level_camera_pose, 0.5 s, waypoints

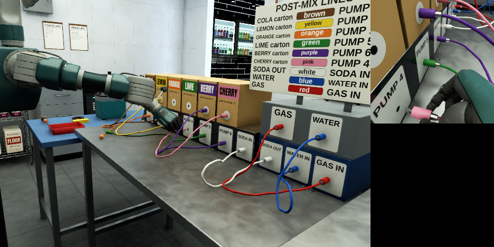R -21 320 1236, 49 80 35, 59 -1 -81, 4, tips 17 33 124, 16 60 125, 7 45 63, -10 43 56, -22 42 51. Base. Camera 1195, 1 23 97, 100 -3 0
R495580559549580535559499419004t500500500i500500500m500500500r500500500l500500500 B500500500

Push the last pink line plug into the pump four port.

R498581562550579536559499419000t501510497i501490497l501499500
